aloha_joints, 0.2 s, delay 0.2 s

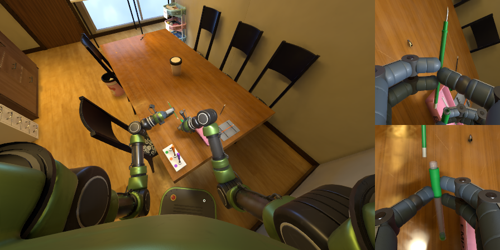R joints -25 9 115 39 -98 70, 526 66 100, 57 29 -77, 66 -73 21, 5, tips 0 -12 145, 12 10 147, -12 10 146. L joints 14 -4 109 97 -68 68, 590 142 136, 77 -52 -36, -8 -65 76, 0, tips 0 8 129, 12 -6 131, -12 -6 131. Torso joints 519. Base. Camera 102 7 741, 54 5 -84, 9 -100 0
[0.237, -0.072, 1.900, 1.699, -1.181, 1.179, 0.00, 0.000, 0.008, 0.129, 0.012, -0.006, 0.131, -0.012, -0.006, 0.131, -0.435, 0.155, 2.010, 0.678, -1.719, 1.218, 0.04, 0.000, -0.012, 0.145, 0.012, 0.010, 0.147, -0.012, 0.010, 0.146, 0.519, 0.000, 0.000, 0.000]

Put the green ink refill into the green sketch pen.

[0.231, -0.091, 1.802, 1.998, -1.227, 0.863, 0.00, 0.000, 0.006, 0.127, 0.012, -0.004, 0.129, -0.012, -0.004, 0.129, -0.435, 0.155, 2.010, 0.678, -1.719, 1.218, 0.00, 0.000, 0.004, 0.138, 0.012, -0.005, 0.140, -0.012, -0.002, 0.140, 0.519, 0.000, 0.000, 0.000]
